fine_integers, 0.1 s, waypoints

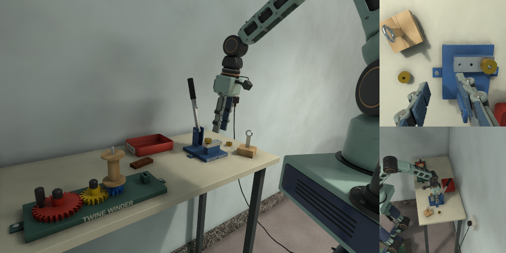R 478 153 103, 5 8 -100, -64 77 3, 45. Camera -257 454 316, 93 -23 -27, -23 -97 5
47799,15256,10256,-10443,28862,898,4516

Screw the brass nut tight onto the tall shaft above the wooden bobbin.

50845,11526,8056,-9665,29504,474,4516
